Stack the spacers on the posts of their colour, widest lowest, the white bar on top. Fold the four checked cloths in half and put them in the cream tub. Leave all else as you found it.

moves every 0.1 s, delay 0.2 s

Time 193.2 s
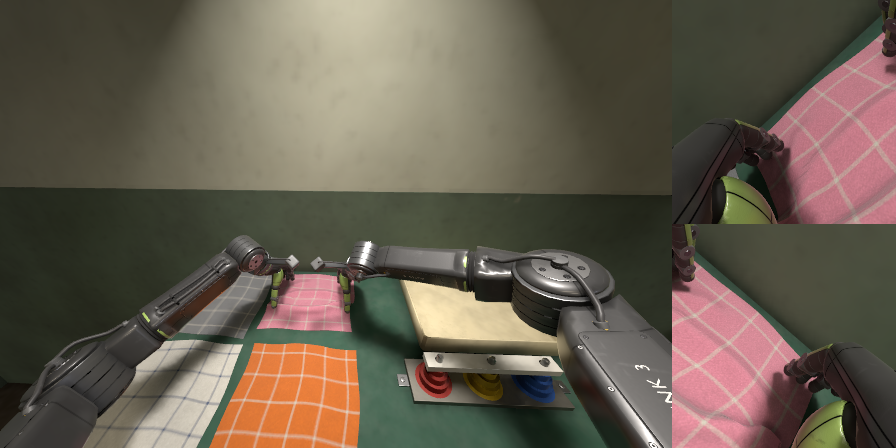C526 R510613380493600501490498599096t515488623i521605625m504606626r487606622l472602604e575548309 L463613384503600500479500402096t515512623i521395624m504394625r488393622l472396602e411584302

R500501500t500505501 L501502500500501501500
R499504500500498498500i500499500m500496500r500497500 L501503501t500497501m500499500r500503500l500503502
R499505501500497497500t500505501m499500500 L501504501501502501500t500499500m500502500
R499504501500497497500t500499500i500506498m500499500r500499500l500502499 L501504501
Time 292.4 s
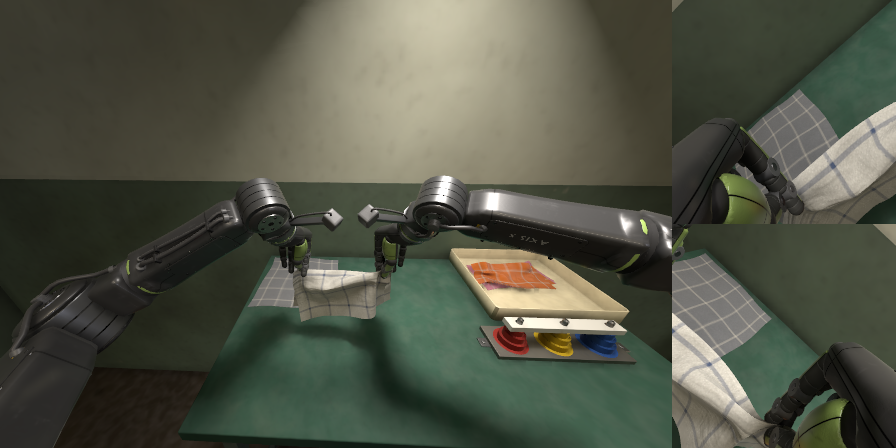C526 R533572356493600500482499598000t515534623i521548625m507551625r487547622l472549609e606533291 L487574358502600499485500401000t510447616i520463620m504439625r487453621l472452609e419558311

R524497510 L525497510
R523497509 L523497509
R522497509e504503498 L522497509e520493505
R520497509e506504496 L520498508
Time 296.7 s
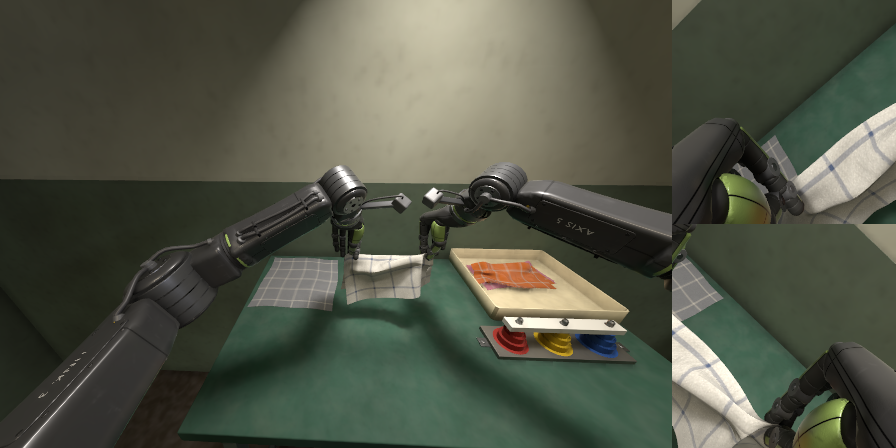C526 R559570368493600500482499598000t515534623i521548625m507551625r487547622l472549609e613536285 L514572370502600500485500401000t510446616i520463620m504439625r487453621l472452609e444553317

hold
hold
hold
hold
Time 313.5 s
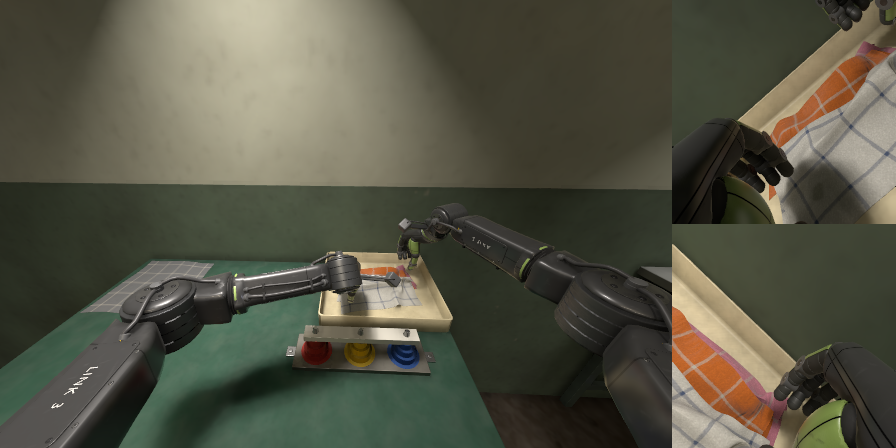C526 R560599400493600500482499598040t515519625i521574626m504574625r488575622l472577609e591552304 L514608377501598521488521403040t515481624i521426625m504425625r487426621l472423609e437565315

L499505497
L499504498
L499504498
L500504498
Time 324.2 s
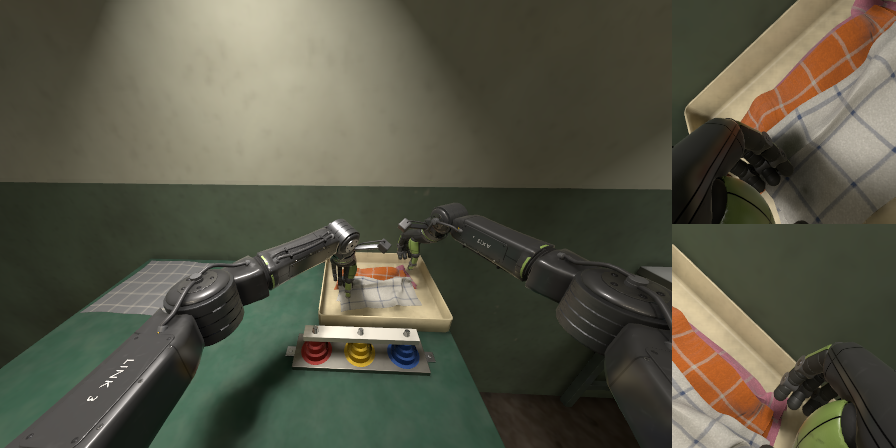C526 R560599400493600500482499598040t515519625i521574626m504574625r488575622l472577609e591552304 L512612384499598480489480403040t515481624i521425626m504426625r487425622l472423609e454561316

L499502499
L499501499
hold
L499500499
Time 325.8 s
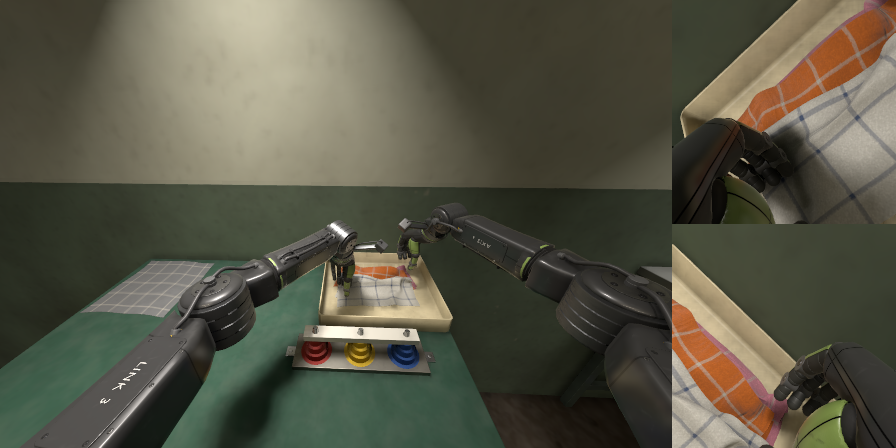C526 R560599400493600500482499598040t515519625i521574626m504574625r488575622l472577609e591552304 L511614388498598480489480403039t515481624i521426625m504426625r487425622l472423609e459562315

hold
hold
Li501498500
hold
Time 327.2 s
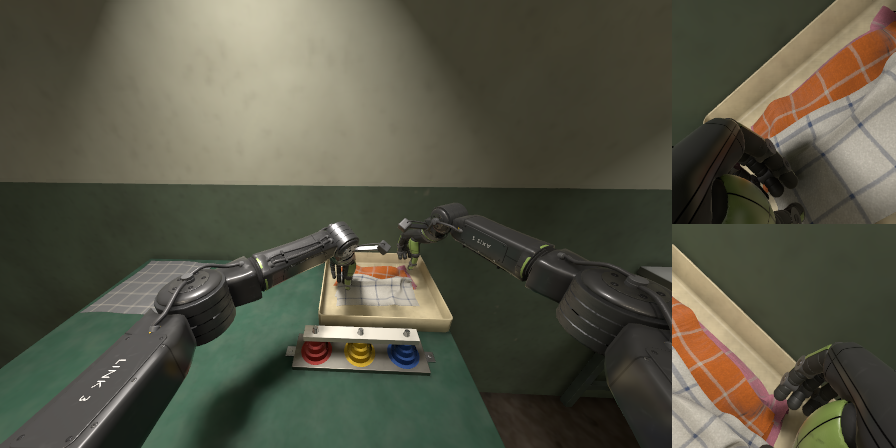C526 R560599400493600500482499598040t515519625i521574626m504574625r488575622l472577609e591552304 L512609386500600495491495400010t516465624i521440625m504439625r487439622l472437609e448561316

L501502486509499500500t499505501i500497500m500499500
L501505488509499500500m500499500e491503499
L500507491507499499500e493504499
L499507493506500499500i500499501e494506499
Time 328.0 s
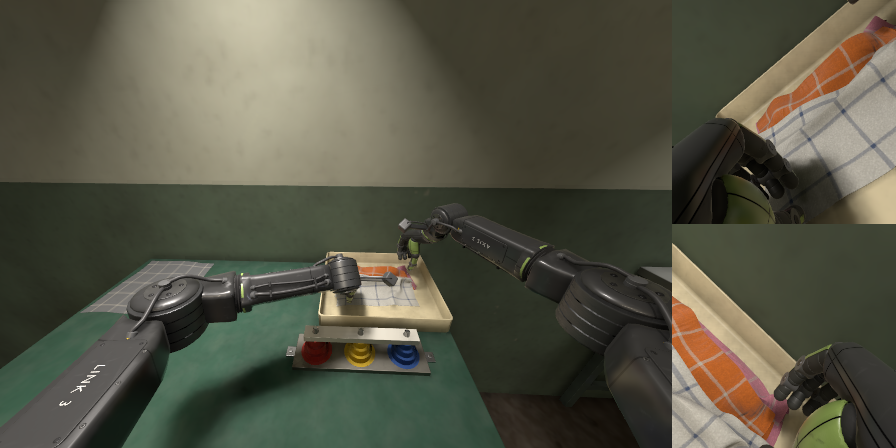C526 R560599400493600500482499598040t515519625i521574626m504574625r488575622l472577609e591552304 L513614379501599516493516401013t515467624i521439626m504439625r487439622l472436609e440564316

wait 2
L498499499
L496501500
L495503501
L495503501
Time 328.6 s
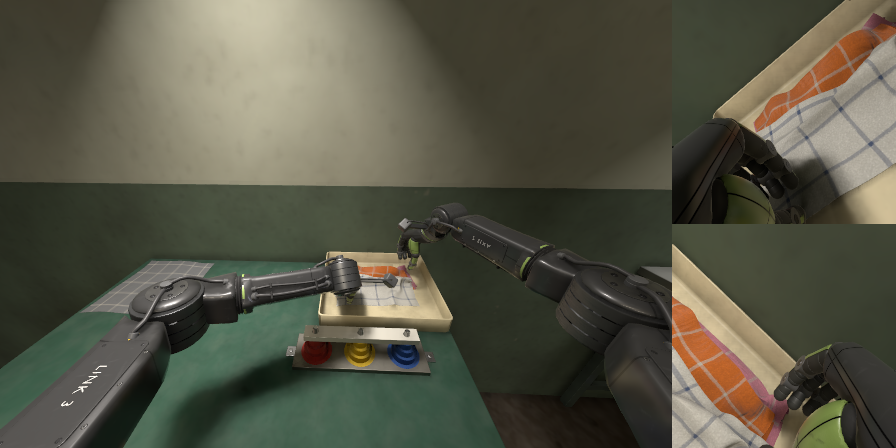C526 R560599400493600500482499598040t515519625i521574626m504574625r488575622l472577609e591552304 L512614379501599515493516401013t515467625i521439626m504439625r487439622l472436609e439564316

L496502500
L497502500
L498502500
hold
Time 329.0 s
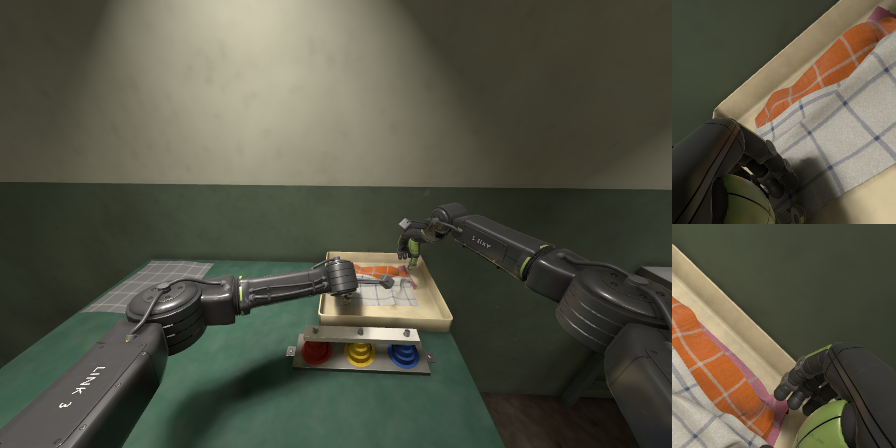C526 R560599400493600500482499598040t515519625i521574626m504574625r488575622l472577609e591552304 L511616380501599516493516401013t515467625i521439626m504439625r487439622l472436609e439565316

hold
L499502501t500501500
L498501503
L499501504
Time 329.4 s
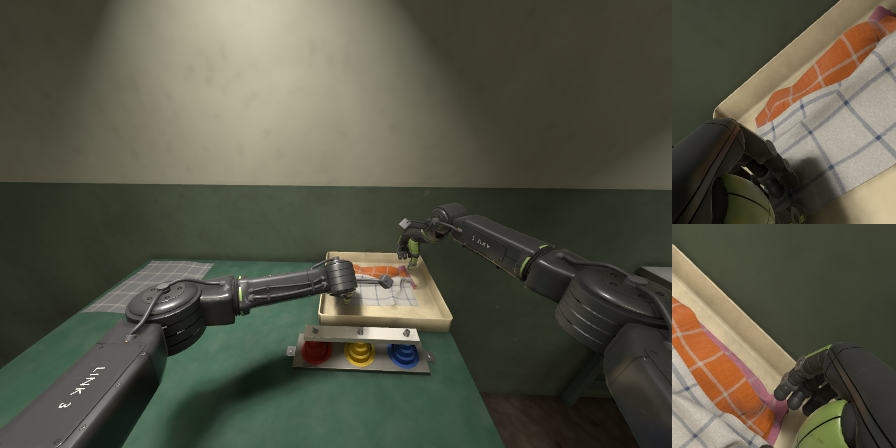C526 R560599400493600500482499598040t515519625i521574626m504574625r488575622l472577609e591552304 L511616381501599516493516401012t515467624i521439626m504439625r487439622l472436609e439565316

L499501504
L499500504
L499500505t500501500
L499500505
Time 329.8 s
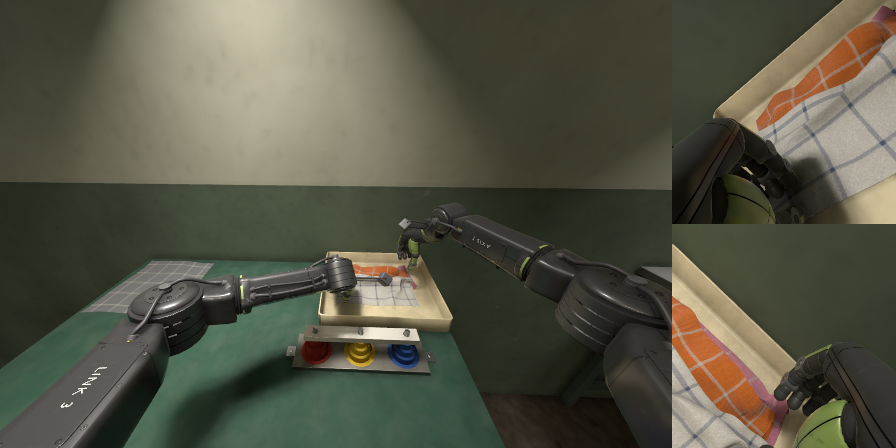C526 R560599400493600500482499598040t515519625i521574626m504574625r488575622l472577609e591552304 L510616383501599515493515401013t515467624i521439626m504439625r487439622l472436609e439565316

L499500505
L499500506
L499500505
L499500504
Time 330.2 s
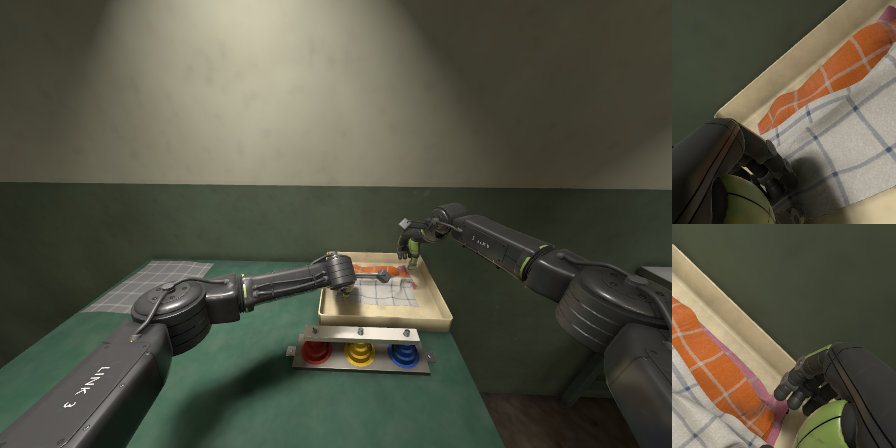C526 R560599400493600500482499598040t515519625i521574626m504574625r488575622l472577609e591552304 L510616386501599515493515401013t515468624i521439626m504439625r487439622l472436609e441565316

L499500503
L499500503
L499500502
hold
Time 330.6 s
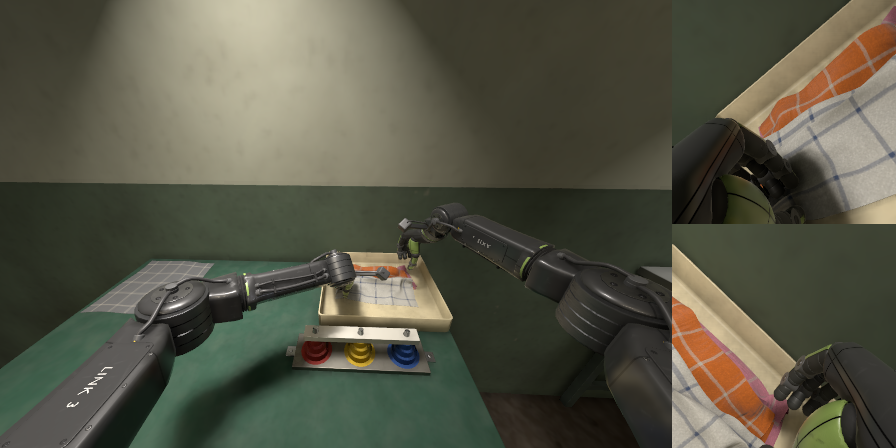C526 R560599400493600500482499598040t515519625i521574626m504574625r488575622l472577609e591552304 L510616388501599515493515401013t515468624i521439626m504439625r487439622l472436609e442565316

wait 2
Lt500499500
L499500501498501500500
L499500502496501500500
L500500503495501500500
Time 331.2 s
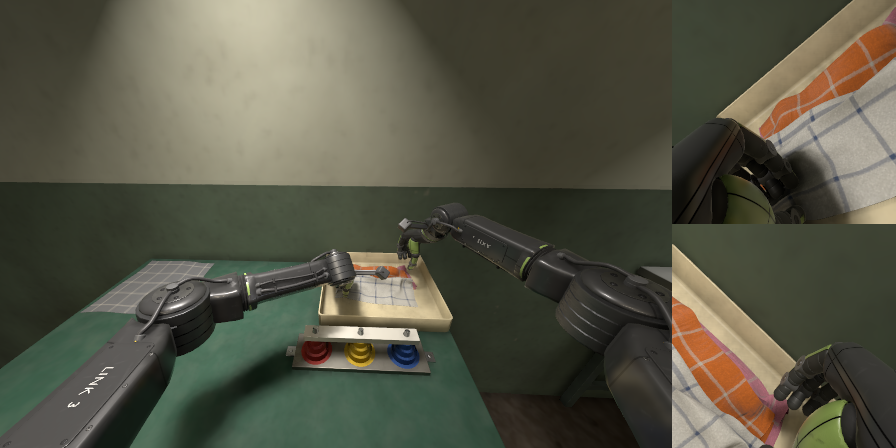C526 R560599400493600500482499598040t515519625i521574626m504574625r488575622l472577609e591552304 L510616388501599514493514401013t515467624i521439626m504439625r487439622l472436609e442565316

L500500503496501500500t500502501i500498500m500498500r500498500l500498500
L500500502497501500500t501503501
L499500501499501500500t501505500i500495500m500496500r500496500l500496500
L499500502499502500500t501505500i500495500
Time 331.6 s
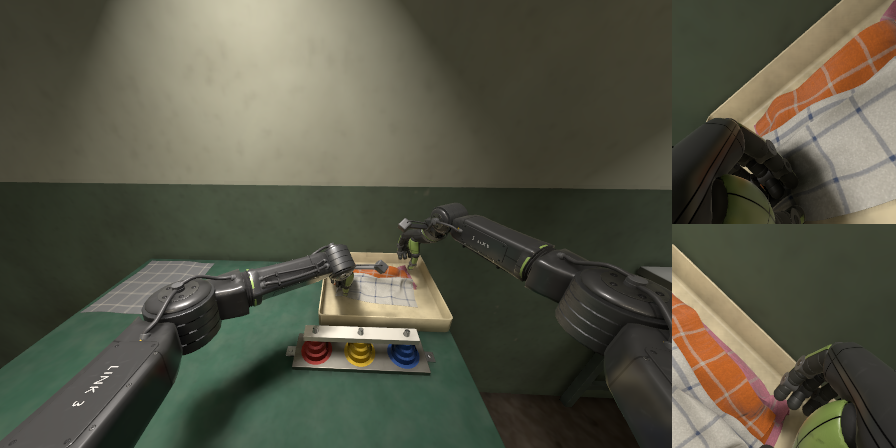C526 R560599400493600500482499598040t515519625i521574626m504574625r488575622l472577609e591552304 L510616389501600507491508401015t515468625i521438625m504438625r487437622l472435609e445565316

L500500502t501507500i500494500m500495500r500496500l500496500
L500500502499501500500t500507500r500497500
L500500502t500509500i500494500m500495500r500495500l500495500
L500499502500501500500t500508500i500495500
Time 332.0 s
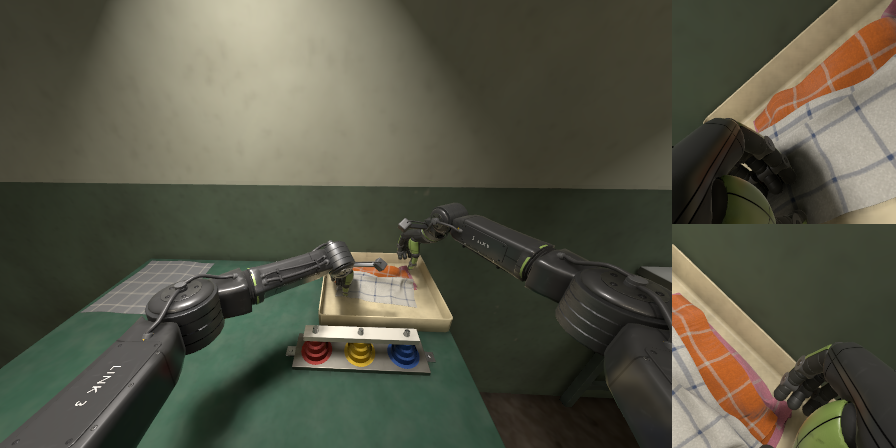C526 R560599400493600500482499598040t515519625i521574626m504574625r488575622l472577609e591552304 L510616390501600506489506401026t515473624i521432625m504433625r487433622l472431609e446565316

L500499502500502500500t500509500i500493500m500496501r500495500l501495500
L500500501i500494500m500496501
L500500501501501500500t500503500m500497500l500498500
L500500500501502500500t500497500
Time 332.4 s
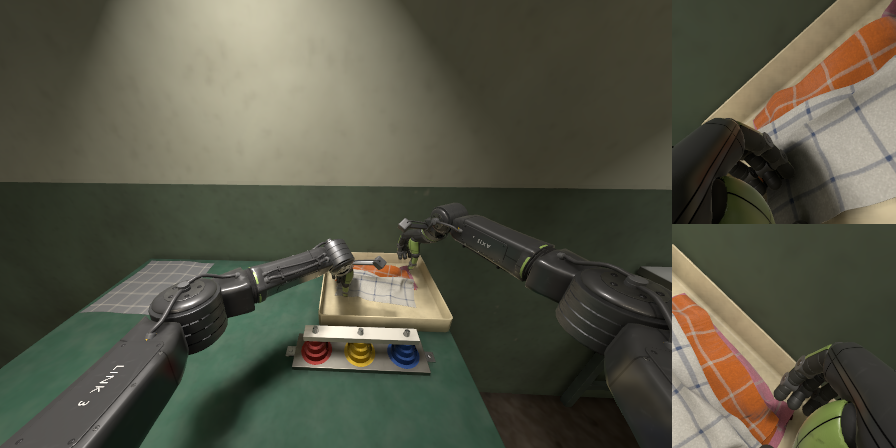C526 R560599400493600500482499598040t515519625i521574626m504574625r488575622l472577609e591552304 L511616391501600505487505401040t515483624i521426625m504429625r487428622l473425609e447565316

Lt500495500
Lt500494500i500501500
hold
Lt500496500i500502500
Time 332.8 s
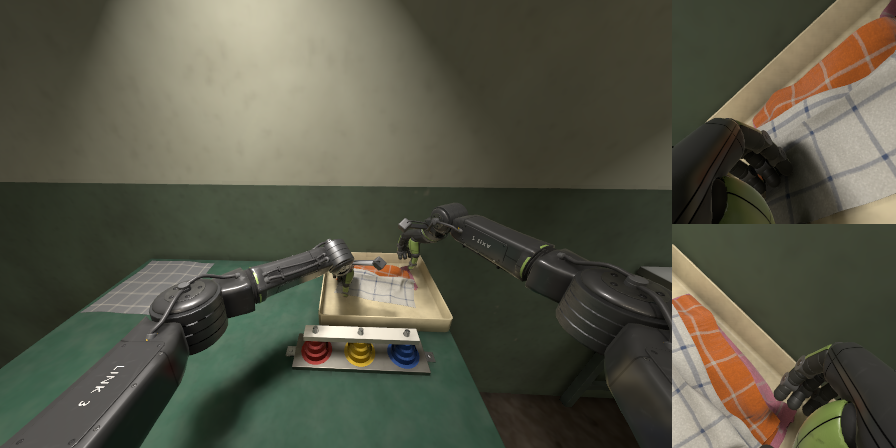C526 R560599400493600500482499598040t515519625i521574626m504574625r488575622l472577609e591552304 L511616392501600506485506401040t515480624i521424625m504427625r487427622l472425609e447565316

hold
Li500502500
hold
Li500502500
Rt500497500i500503500m500503500r500503500l500503500 Lt500501500i500501501r500499500l500499500
R499498495t500485500i500515500m500515500r500514500l500514499 L499495499
R499496490t500475500i500522500m500524500r500523500l500521496 L499490499i500499500
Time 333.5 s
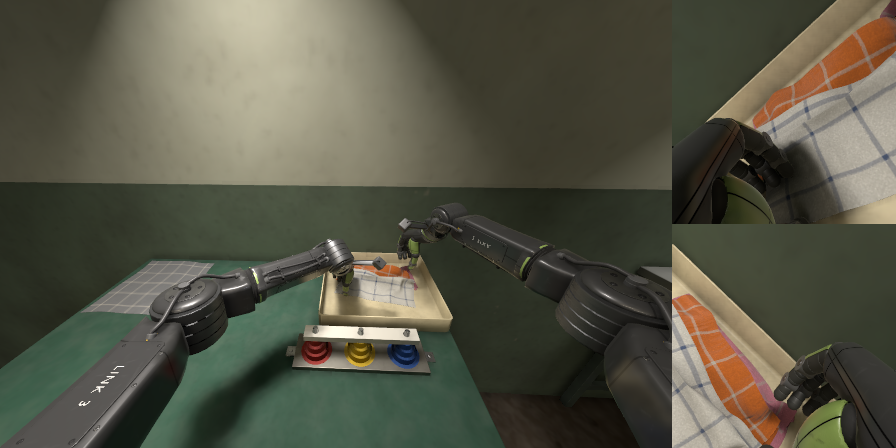C526 R560599400493600500482499598041t515519625i521575626m504575625r488576622l472577609e591552304 L511616392501600506485506401035t515478624i521427625m504427625r487427622l472425609e447565316

R499494485i500519500 L499483499t500501500
R499492481i500511499r500512499l500509497 L499479499t500504500i500497499m500497500r500498500l500498500
R497491479500501500500 L499475499t500515500i500486500m500485500r500486500l500487500
R494492478500501499500m500501500 L498473499t500526500i500475500m500475500r500478500l500477496
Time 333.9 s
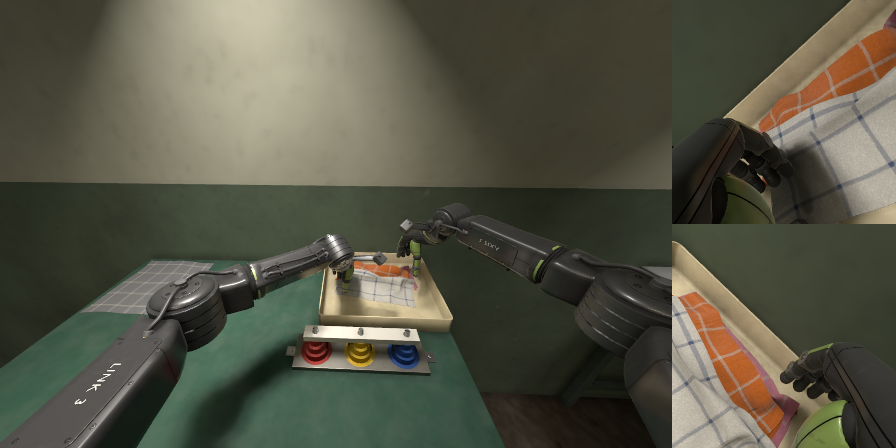C526 R560597394493600500482499598088t515495625i521597626m504598626r487598622l472598606e597550300 L511610392501600506486506401038t515479624i521426625m504427625r487426622l472424609e446562316

R488493479 L494472499i500478500m500478500r500480499l500481495
R482494480500501499500l500502499 L489473498499501500500r500487499
R475496485 L480478496e483488500
R470498490 L471486495499501500500e475492498
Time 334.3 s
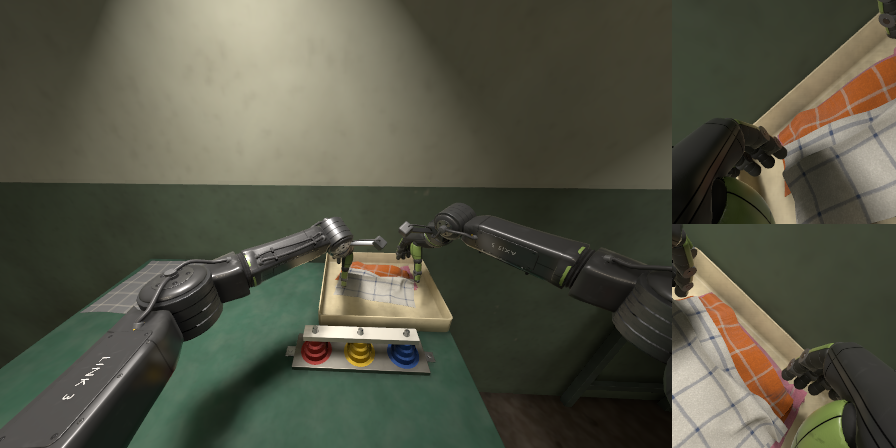C526 R555595386495600500484499599090t515494625i521599625m504599626r487600621l472598606e602547297 L509599392501600505485505401088t515504625i521401625m504402625r487403621l472402606e444557316

R467499493499501500500 L466493495e470496496
R467501494499501499500 L464499494498501500500
R467499495500501499500 L464499493
R466500494 L464500493
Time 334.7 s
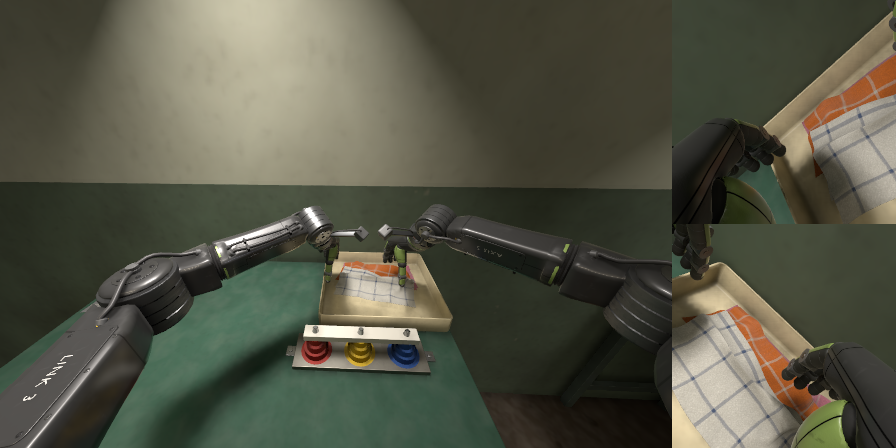C526 R542594383495600500485500599090t515494625i521599625m504599626r487600621l472599605e597545300 L496595390501600504484504401089t515505624i521401625m504401625r487401621l472401605e431555315

R466500494500501499500 L464500494499501499500
R467500495 L464500494
R468500496501501500500 L465500494
R469501495501501500500 L466500494499501500500
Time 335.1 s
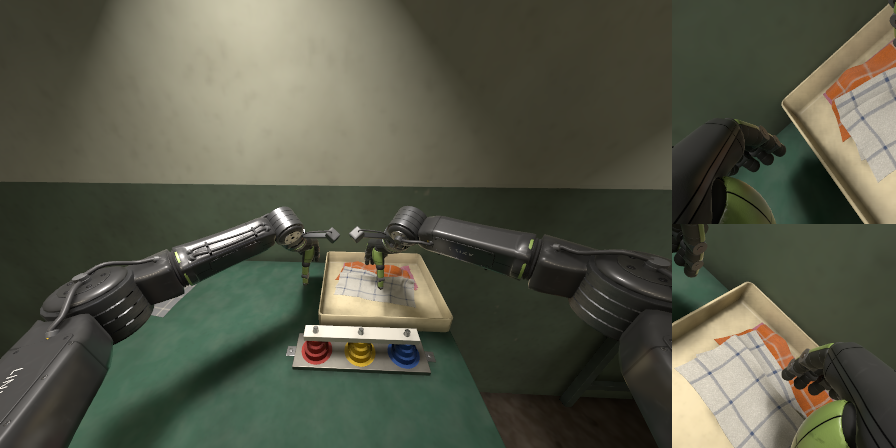C526 R528595381496600500486500599090t515494625i521599625m504599626r487600621l472599605e589544304 L480596387502600503482503402089t515505624i521401625m504401625r487401621l472401605e418556311

R471501495500501499500 L468499494498501500500
R472500495 L470499494e480498489
R474500495500501500500 L472500495
R476500496 L474499495499501500500
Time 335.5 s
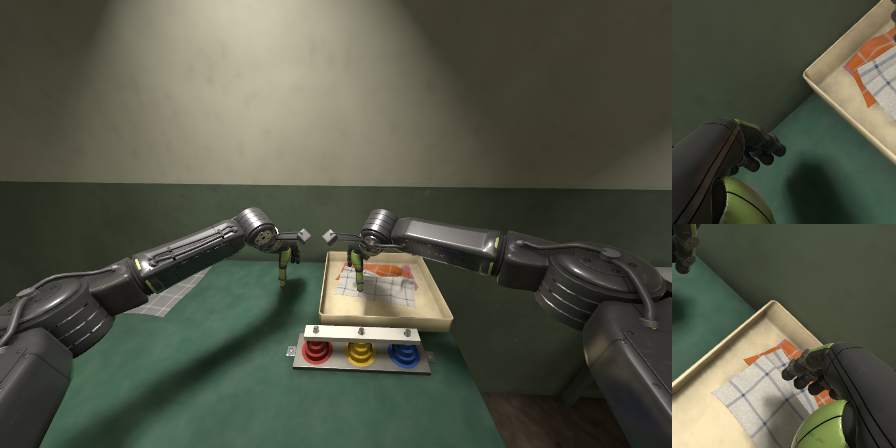C526 R515596380497600500488500599090t515494625i521599625m504599626r487600621l472599605e580543307 L466596385502600501482502402089t515505624i521401625m504401625r487401621l472401605e407557305

R479500496 L477500495
R481499497500501499500 L480499496
R485499497 L483499497
R488499497 L486499497
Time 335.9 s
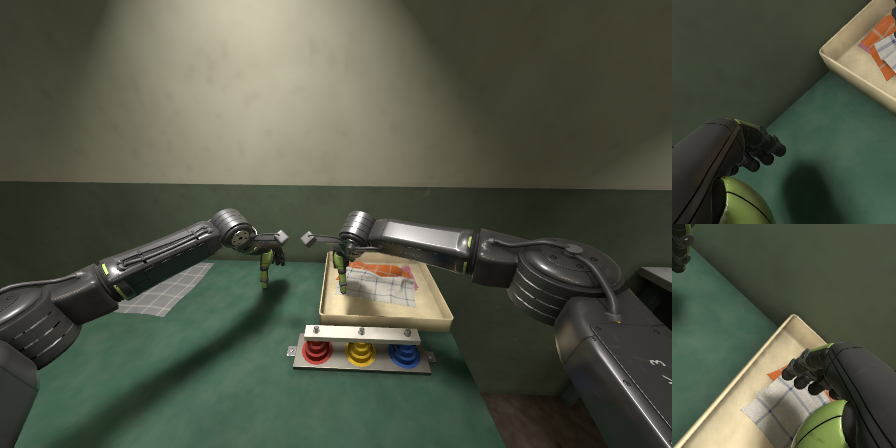C526 R504596379498600500489500599090t515494625i521599625m504599626r487600621l472599605e572543309 L455596384502600500481501402089t515505624i521401625m504401625r487401621l472401605e401557301

R493499498 L492499497
hold
hold
hold
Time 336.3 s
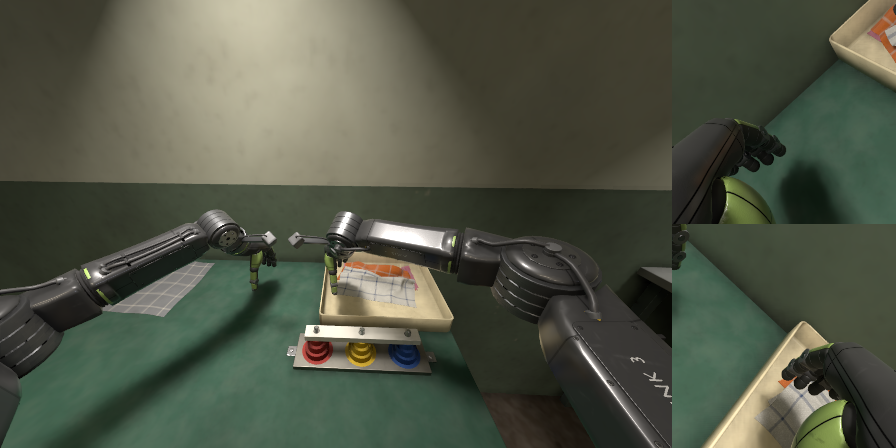C526 R502596378498600500489500599090t515494625i521599625m504599626r487600621l472599605e569543310 L451597383502600500481501402089t515505624i521401625m504401625r487401621l472401605e398558299

hold
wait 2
R502499499 L503498499
hold
hold
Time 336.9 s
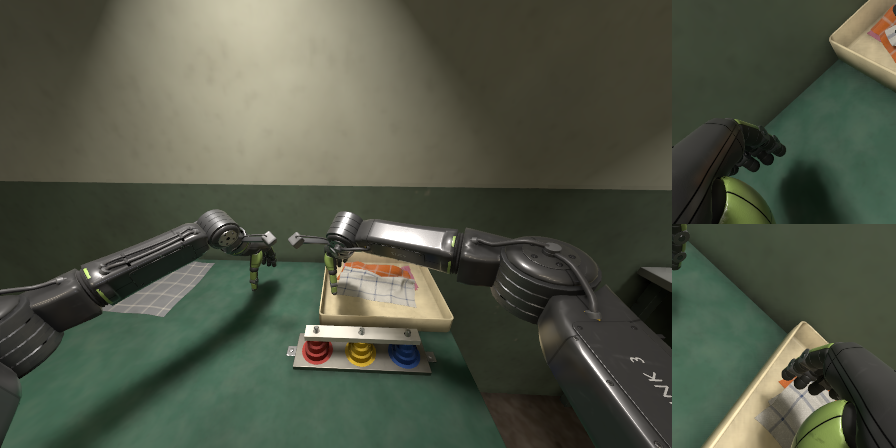C526 R502596378498600500489500599090t515494625i521599625m504599626r487600621l472599605e569543310 L452597383502600500481501402089t515505624i521401625m504401625r487401621l472401605e399558299

hold
hold
B500503500
B501508500
B502516500
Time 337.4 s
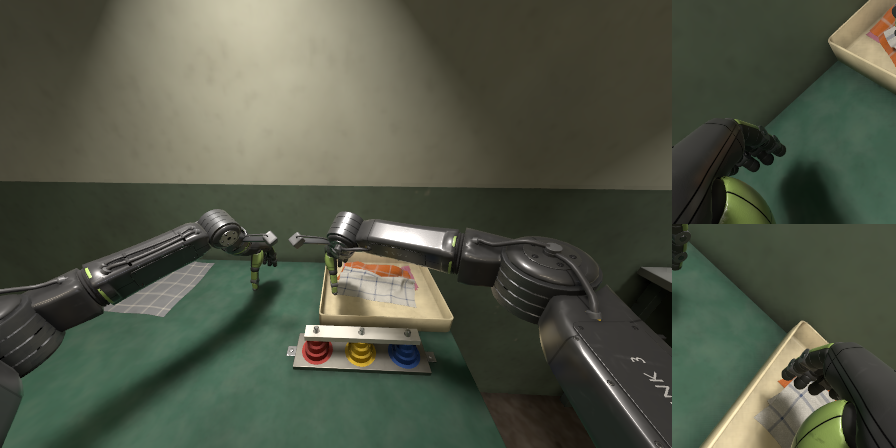C526 R502596378498600500489500599090t515494625i521599625m504599626r487600621l472599605e568543310 L452596383502600500481501402089t515505624i521401625m504401625r487401621l472401605e398558299

B503523500
B503530499
B504536499
B505542499
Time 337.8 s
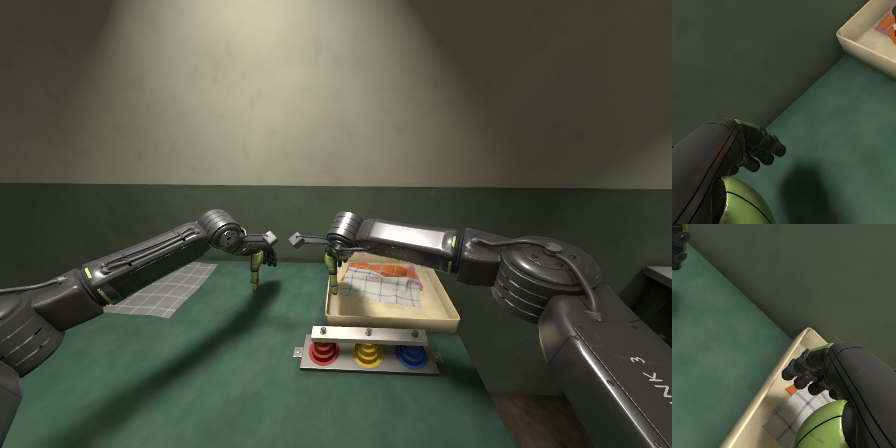C526 R502596379498600500489500599090t515494625i521599625m504599626r487600621l472599605e566543310 L451596383502600500481501402089t515505624i521401625m504401625r487401621l472401605e396558300

B505548499
B506552499
B506556499
B507559499
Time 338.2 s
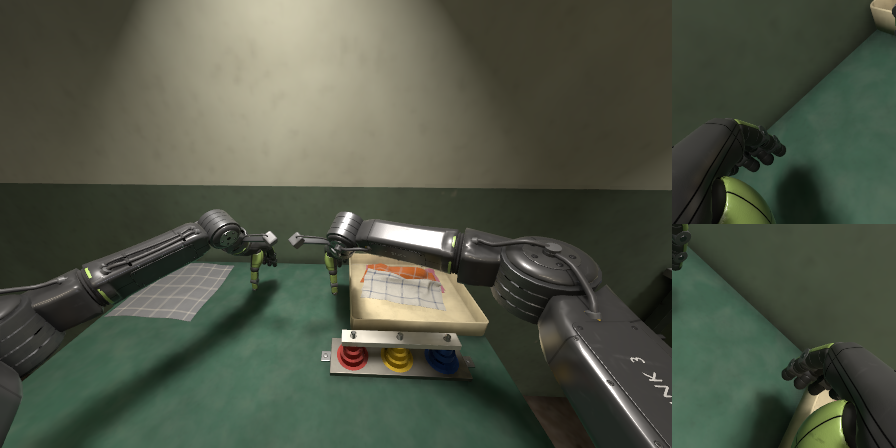C526 R502596379498600500489500599090t515494625i521599625m504599626r487600621l472599605e565543310 L452596383502600500481501402089t515505624i521401625m504401625r487401621l472401605e395558300

B507562499
B507564499
B507564499
B507564499
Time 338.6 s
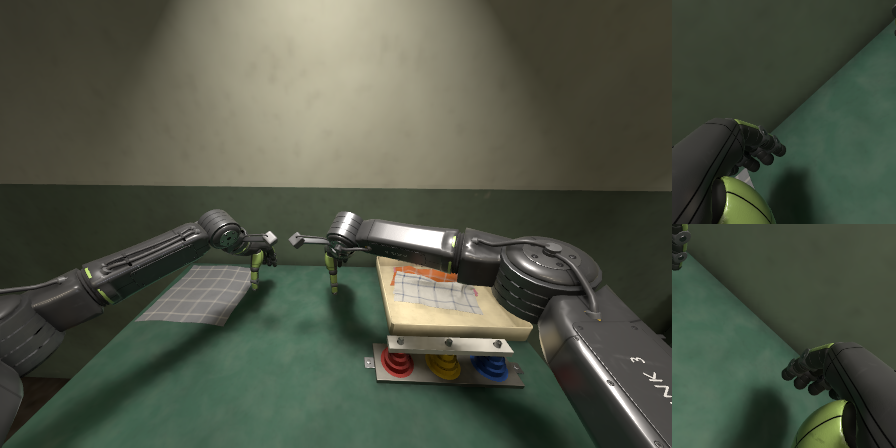C526 R502596379498600500489500599090t515494625i521599625m504599626r487600621l472599605e565543310 L452596383502600500481501402089t515505624i521401625m504401625r487401621l472401605e395558300

B507564499
B507562498
B507560498
B507557499
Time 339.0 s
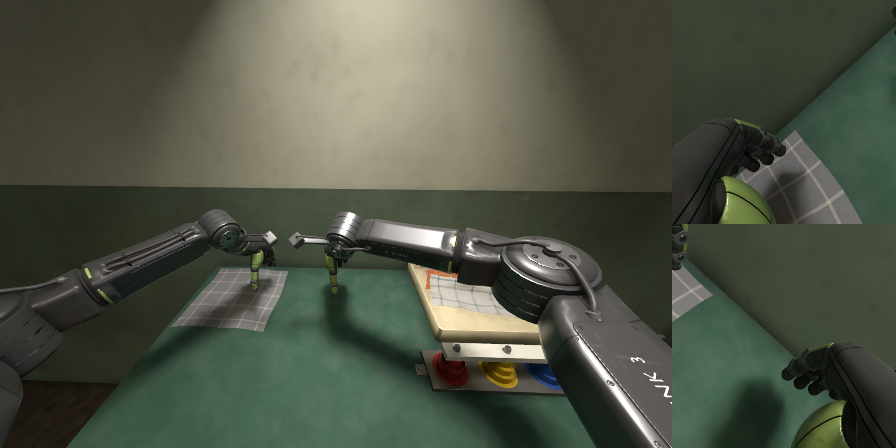C526 R502596379498600500489500599090t515494625i521599625m504599626r487600621l472599605e566543310 L452596383502600500481501402089t515505624i521401625m504401625r487401621l472401605e396558300

B506553499
B505548499
L502498499 B505543499
B504537500
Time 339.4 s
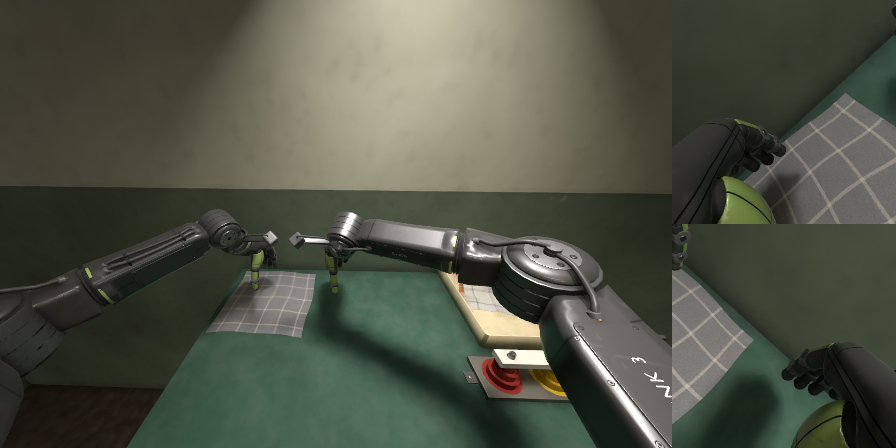C526 R502596378498600500489500599090t515494625i521599625m504599626r487600621l472599605e567543310 L452597383502600500481501402089t515505624i521401625m504401625r487401621l472401605e397558299

B503531500
B503524499
B502517499
B501510500
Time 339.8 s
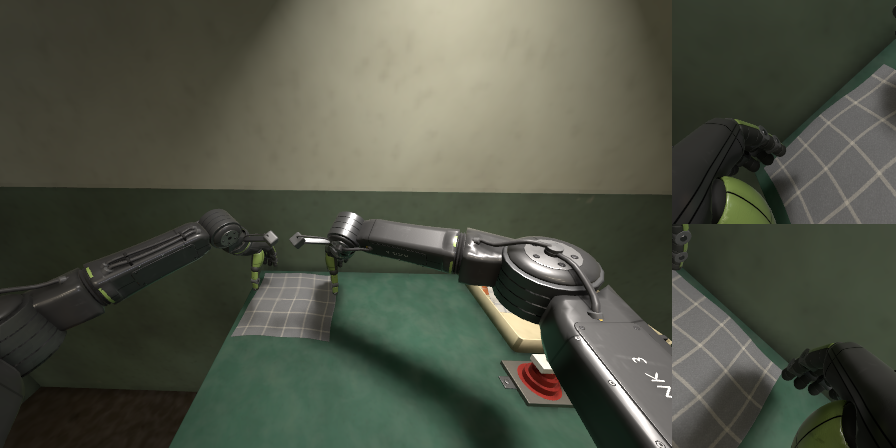C526 R503596378498600500489500599090t515494625i521599625m504599626r487600621l472599605e569543310 L452597383502600500481501402089t515505624i521401625m504401625r487401621l472401605e399558300

hold
hold
R501504498 L501504498
R500510498 L500510498
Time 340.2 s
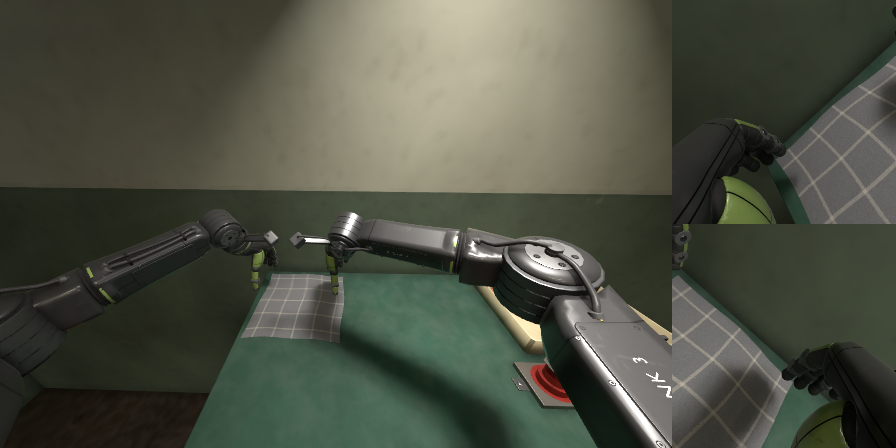C526 R503596378498600500489500599090t515494625i521599625m504599626r487600621l472599605e570543310 L452596383502600500481501402089t515505624i521401625m504401625r487401621l472401605e400558299

R499515498 L500515497
R500518498 L501518497
R502521497500499500500 L502520496500499500500
R503521497 L502521496
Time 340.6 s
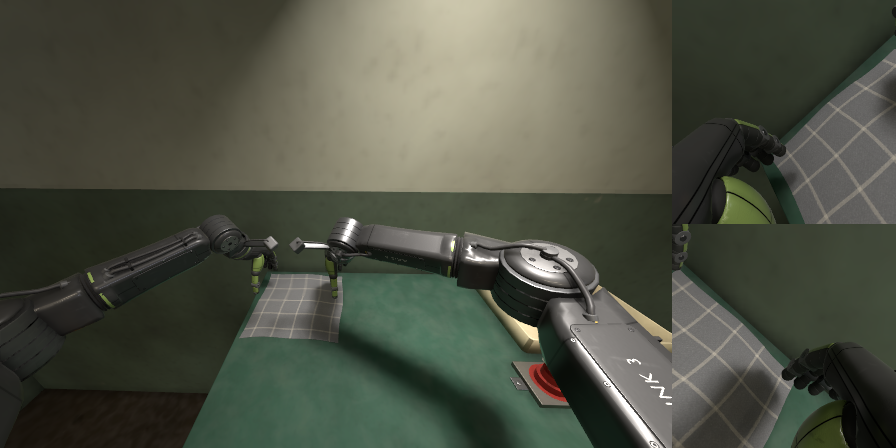C526 R502601378498600500489500599090t515494625i521599625m504599626r487600621l472599605e569546310 L452602383502600500481501402089t515505624i521401625m504401625r487401621l472401605e398561299

R502521498 L502520496
R501519498 L501519496
R501516498 L501515497
R502512498 L501511497
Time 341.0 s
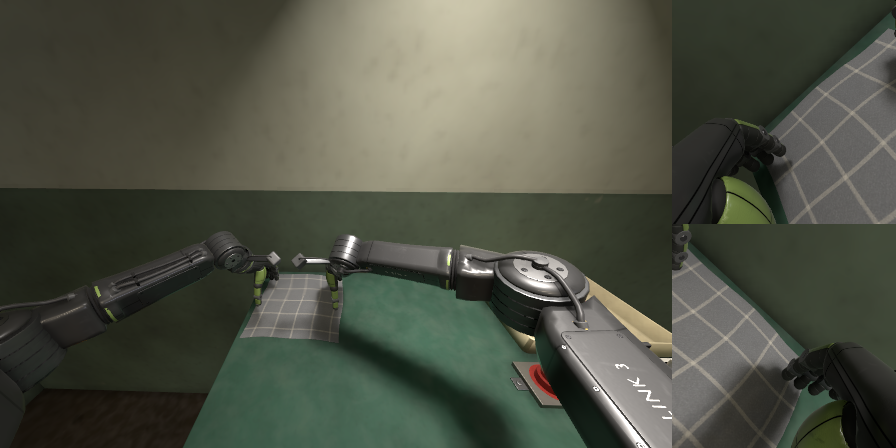C526 R502611378498600500488500599090t515494625i521599625m504599626r487600621l472599605e569551311 L452611381502600500481501402089t515505624i521401625m504401625r487401621l472401605e398565298

R501506499501500501500 L502505498
R501501499
L501499499
hold
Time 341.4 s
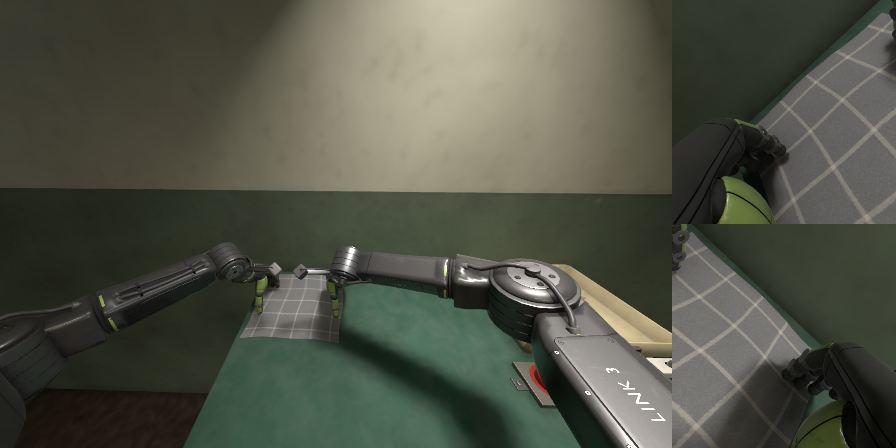C526 R503616377498600500488499599090t515494625i521599625m504599626r487600621l472599605e570553311 L453615381502600500482501402089t515505624i521401625m504401625r487401621l472401605e398566298

hold
hold
hold
L500498499
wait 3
L501500501
R501501500 L500501502
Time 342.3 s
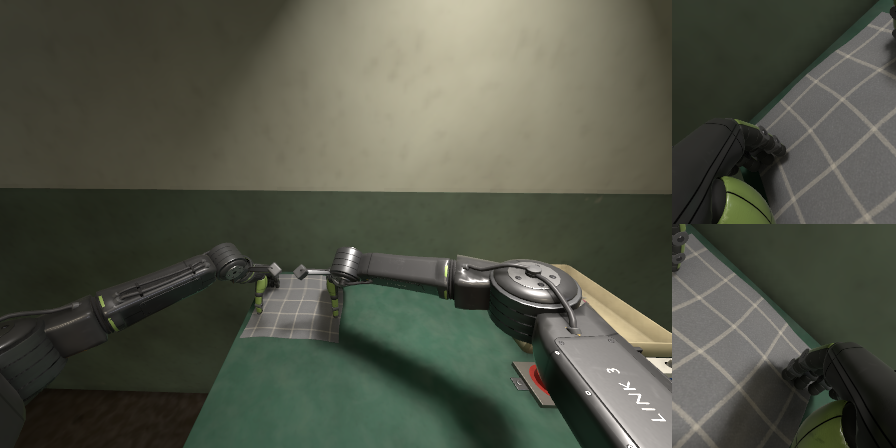C526 R503616377498600500488499599090t515494625i521599625m504599626r487600621l472599605e570553311 L452615381502600500482501402089t515505624i521401625m504401625r487401621l472401605e398566298

R501502501 L500502502
R501502500 L501502501
R501502499 L501501500
R501502499 L501501499
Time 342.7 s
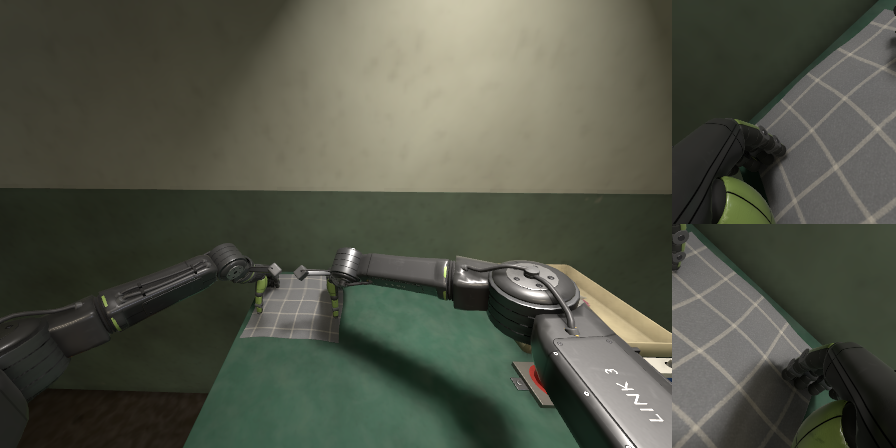C526 R503617378498600500488499599090t515494625i521599625m504599626r487600621l472599605e569553311 L452617382502600500482500402089t515505624i521401625m504401625r487401621l472401605e398567298

R500502499 L501502499
R500502499 L501502499
R501503499 L501503498
R501503499
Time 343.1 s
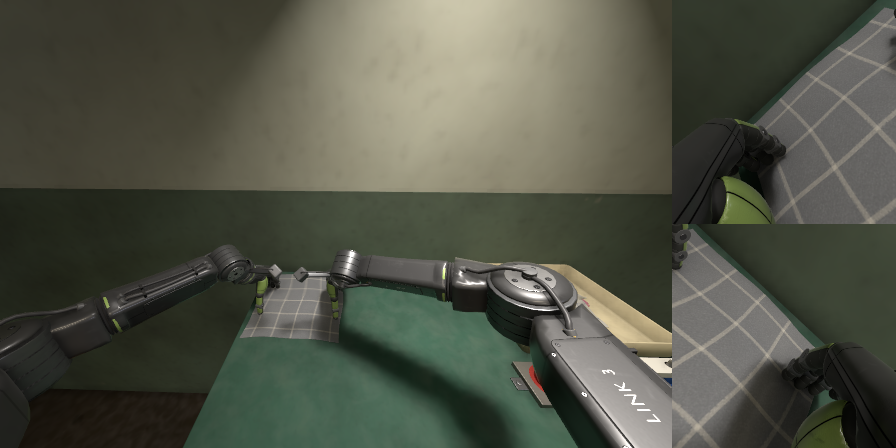C526 R503618378498600501488499599090t515494625i521599625m504599625r487600621l472599605e569554311 L452617382502600501482501402089t515506624i521401625m504401625r487401621l472401605e398567298

R501503499 Lm501500501
R501504499m500501500 L501503499
hold
Lt501501500
Rt500501499
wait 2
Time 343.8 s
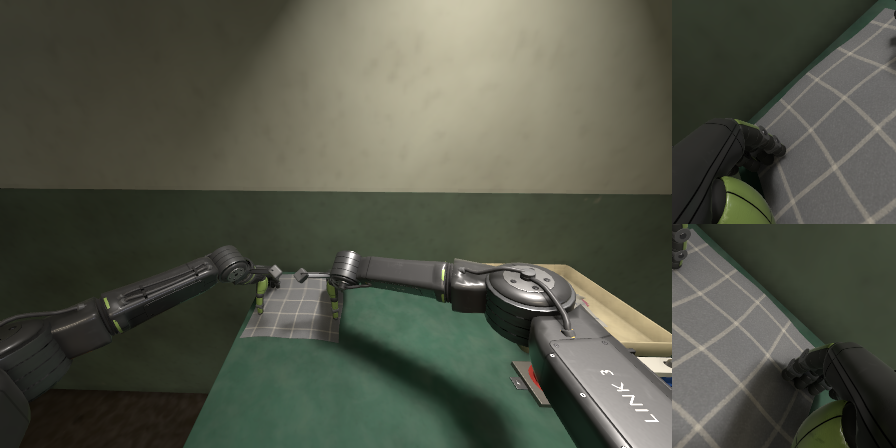C526 R503618379498600501488499599090t515493625i521599625m504599625r487600621l472599605e569554311 L452617383502600501482502402090t515506624i521401625m504401625r487401621l472401605e398568299

R500503499t500502500
Rt500502501 L502504498
R499503499 L503503498m501499500
R498503499m501502501 L504503498
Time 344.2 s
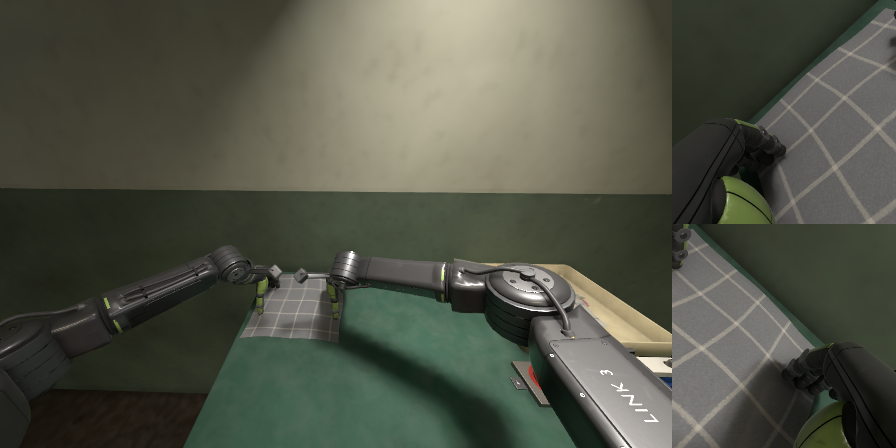C526 R502618379498600502488498599090t515494624i521599625m504599625r487600621l472599605e569554311 L452617383502600502482502402090t515506624i521401625m504401625r487401621l472401605e398568299

R497503498 L505503498499500500500
R497503498t501503501m502503501 L505503498
R497503498t501507500i500494500m501495500r500494500l500495502 L505503498t501495500i500505500m501505500r500506500l500504502
Rt502506500m501495500
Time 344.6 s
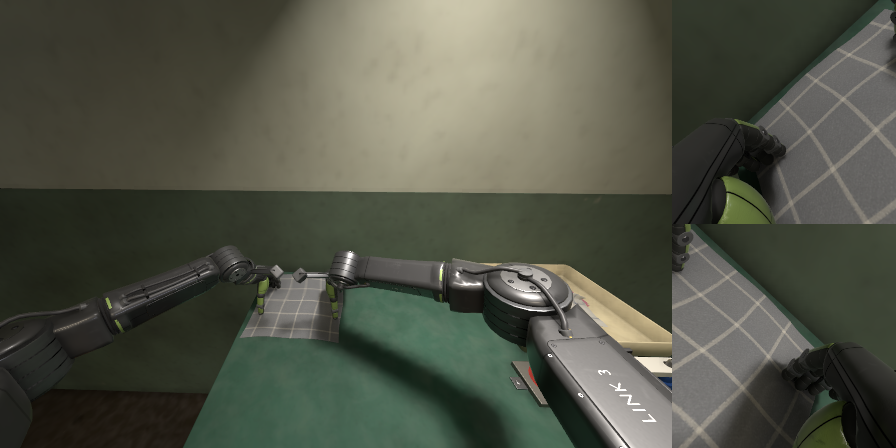C526 R502618379498600502489498599090t513494624i521599625m503598625r487600621l472599605e568554312 L453617383502600501482502402091t514506624i521401625m504401625r487401621l472401605e399568299

Ri500494500r500494500l500495502 Lt501494500i500505500m501506500r500506500l501504502
Rt501507500i500494500m501495500r500494500l500494501 Lt501493501i500505500m501506501r500506500l501504502
Rt501508500i500494500m501494500r500494500l500495501 L501503498t501493501i500505500r500506500l501504502
Ri500494500r500494500l499497500 L501503498t501493501i500505500m500506501r500506500l500504501
